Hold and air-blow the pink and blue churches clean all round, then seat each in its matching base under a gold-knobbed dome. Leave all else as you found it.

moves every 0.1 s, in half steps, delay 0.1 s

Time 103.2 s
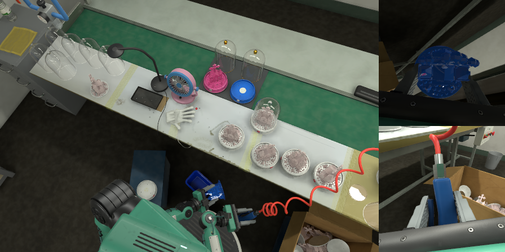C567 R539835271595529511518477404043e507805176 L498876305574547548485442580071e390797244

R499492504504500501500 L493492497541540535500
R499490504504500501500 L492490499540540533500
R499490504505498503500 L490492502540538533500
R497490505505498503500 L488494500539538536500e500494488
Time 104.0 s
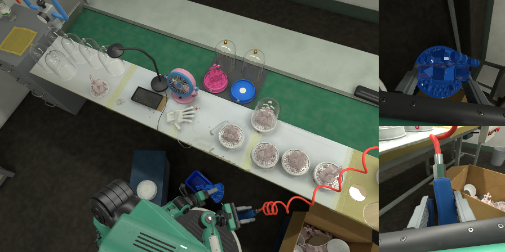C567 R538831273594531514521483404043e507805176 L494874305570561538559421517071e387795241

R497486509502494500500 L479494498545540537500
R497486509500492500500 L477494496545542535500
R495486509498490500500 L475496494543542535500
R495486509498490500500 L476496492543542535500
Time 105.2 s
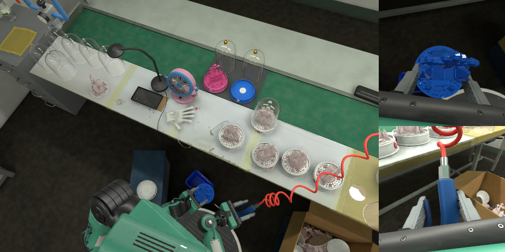C567 R536824279589533532539480410053e513805173 L480871301556571543558504419071e373790247

hold
hold
hold
hold
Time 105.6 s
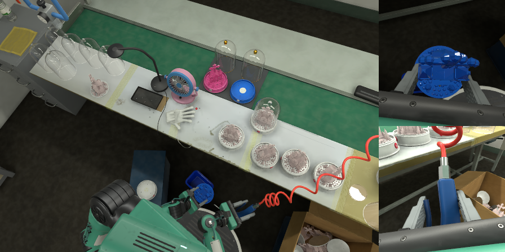C567 R536824279589533532540480410053e514805173 L480871301556571543557505418071e372790247

hold
R503506493500498502500 L498476500501502496500
R506514487500496502500 L495452505500504490500
R509518482502494502500 L495438507500506488500
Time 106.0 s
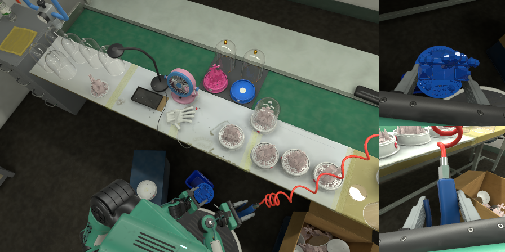C567 R536825279589533532540480411053e514805172 L479869301557570543557505418071e371789248

R511520482503494504500 L495428509500508486500
R513524479503492504500 L496420511497508484500
R514524477502492502500 L496414513497508484500
R518524476502492502500 L497410517497508484500e452466549
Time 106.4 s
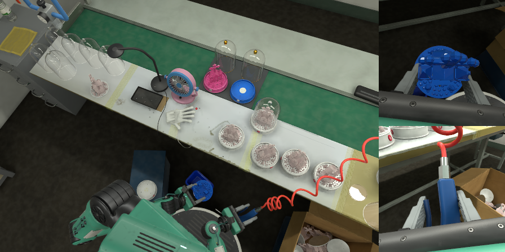C567 R539830275586535537545483412053e519803166 L478854304566564539552498415071e359784257

R520526476502490502500 L498406521497506482500e457464552
R522526474502490502500 L501404526497506484500e459464564
R524526473502490500500 L501404530498508486500
R528524475504490499500 L504406536498506486500
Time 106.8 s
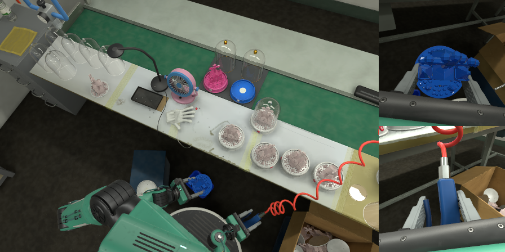C567 R543836269583535544551485415053e526800159 L477834308575556534547490412071e349776270

R530524474504488499500 L508408543498504488500
R532524476504488497500 L509412551498502490500
R532522476504490497500 L512420557499500492500e494472578
R535522478504490497500 L514428569497496496500e503480577
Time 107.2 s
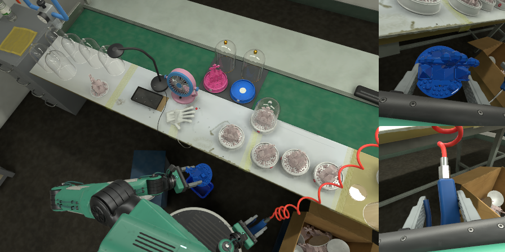C567 R549842264579532552558487420053e535796152 L478814318581550530542484411071e344767289

R537522477504488497500 L516434578498494500500e512484579
R539520481504488497500 L518444592500490502500e522488579
R542518482503488495500 L520454602501484504500e532494578
R544518486503488495500 L521462608499480508500e542504574
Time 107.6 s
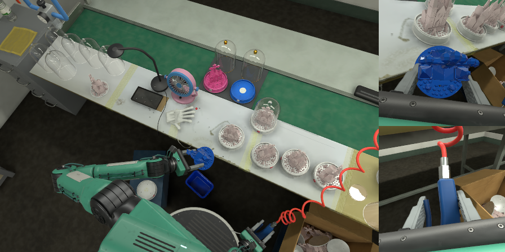C567 R557847259575529560565488425053e544792147 L482800335580550532546482413071e346763307

R545518488503488495500 L522468612498480511500e551512568
R545518492504488497500 L526474613496478511500e561518566
R546516496502488498500 L533476614496478511500e572526564
R549516501499488496500 L540478611494478511500e586532560
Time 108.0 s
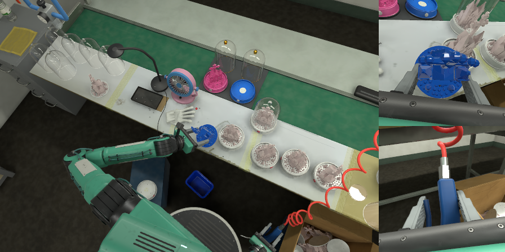C567 R567851257570525567571488431053e553787146 L488793360570557542560484421071e357765323

R550518505499488496500 L547482605492478512500e598532560
R549520514498490498500 L559484601490480512500e612528561
R550522520496490501500 L566484598488482514500e625522561
R552524527492490503500 L571484593487484517500e634510559
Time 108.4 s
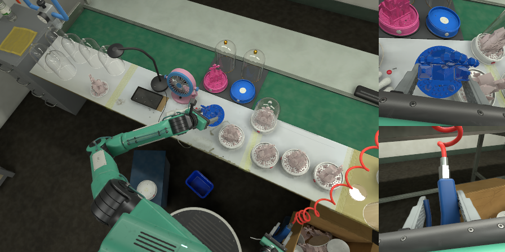C567 R579856259564524573577485438053e561785148 L499790384558567547572485433071e379772337

R551528536489490504500 L575486588487486517500e638498557
R549532546487492506500 L575488580485486517500e639484552
R544532551485492509500 L574488572483486517500e638472545
R526518534489494506500 L570490563485486519500e635464537
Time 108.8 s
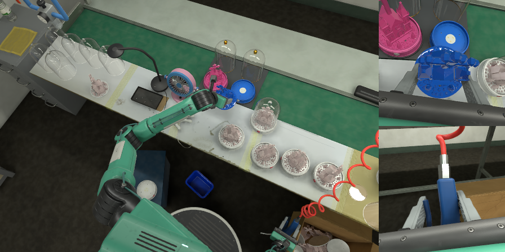C567 R590863267558532575582484444053e567786155 L517788404542579544581489442071e409771349

R508504509 L567494555485488519500
L559498544485490517500
L549502536487490517500
L537510528490492514500
